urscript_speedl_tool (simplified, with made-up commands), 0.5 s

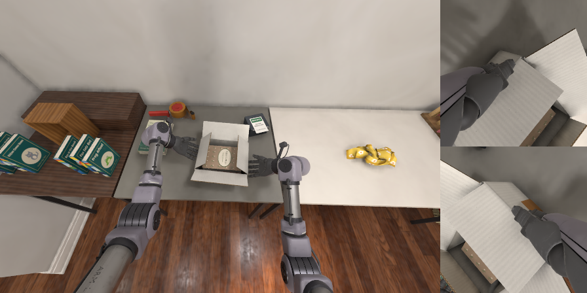R 106 655 331, -98 11 17, 16 94 30, 32, tips 56 104 75, 30 144 96, 5 157 98, -20 146 95, -44 120 88. L -86 655 413, 99 12 -10, 8 -94 -32, 31, tips 56 -104 74, 30 -144 96, 5 -156 99, -20 -145 97, -44 -123 85. Base. Head 0 58. Camera 837, 0 85 53, 100 0 0

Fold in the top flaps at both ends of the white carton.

right: speedl(in_tool([-0.024, -0.022, -0.029, -0.04, 0.11, 0.02]), a=5)
right: rq_move(183)
right: set_thumb([0.000, 0.000, 0.000])
right: set_index([0.000, 0.000, 0.000])
right: set_middle([0.000, -0.008, 0.007])
right: set_ring([0.000, -0.003, 0.002])
right: set_little([0.000, 0.000, 0.000])
left: speedl(in_tool([0.010, 0.012, -0.030, -0.04, -0.10, 0.01]), a=5)
left: rq_move(178)
left: set_thumb([0.000, 0.000, 0.000])
left: set_index([0.001, 0.001, 0.002])
left: set_middle([0.000, 0.004, 0.006])
left: set_ring([0.000, 0.000, 0.000])
left: set_little([0.000, 0.000, 0.000])
set_base([0.000, 0.000, 0.000])
set_head([0.00, 0.00])
